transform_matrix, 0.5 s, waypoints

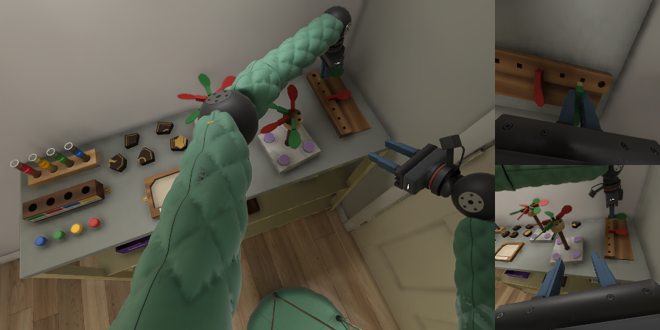R 571 -140 1101, 72 51 -47, 58 -81 0, 47. L 968 -92 940, 3 -8 -100, 95 30 0, 10. Base. Camera 280 160 1696, 41 4 -91, -2 -100 -5
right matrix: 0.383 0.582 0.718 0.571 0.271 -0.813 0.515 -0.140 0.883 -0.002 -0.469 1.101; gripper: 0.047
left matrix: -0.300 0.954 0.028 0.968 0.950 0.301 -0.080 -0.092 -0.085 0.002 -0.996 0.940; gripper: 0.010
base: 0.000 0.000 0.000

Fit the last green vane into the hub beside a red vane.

right matrix: 0.383 0.582 0.718 0.570 0.273 -0.813 0.514 -0.139 0.883 -0.001 -0.470 1.102
left matrix: -0.405 0.913 0.047 0.825 0.907 0.407 -0.107 -0.028 -0.117 0.000 -0.993 1.060; gripper: 0.000
